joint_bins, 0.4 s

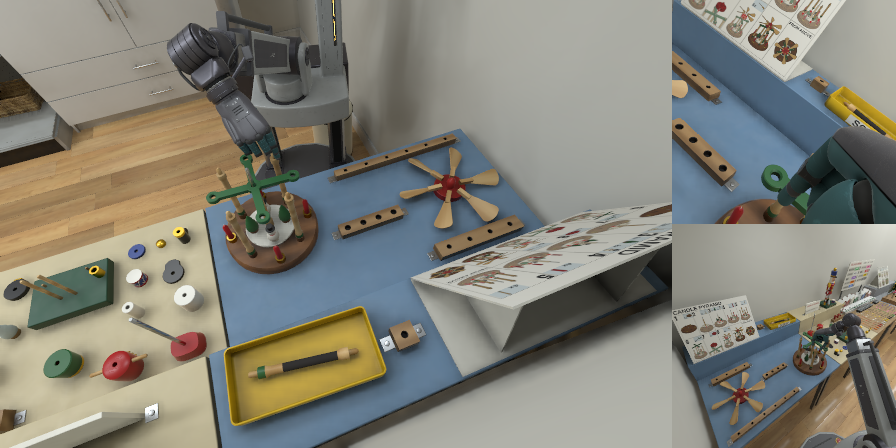R joints 13 121 31 32 -97 -28, 545 6 1041, -10 18 -98, 87 50 0, 18, tips 15 21 122, 15 74 123, 6 36 86, -8 32 78, -18 32 70. Torso joints 470. Base. Camera 1079 142 1549, -53 0 -85, 7 100 -5

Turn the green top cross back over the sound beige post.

124 147 139 107 132 172 71 128 127 128 128 129 128 128 128 128 128 128 128 128 128 128 128 128 128 128
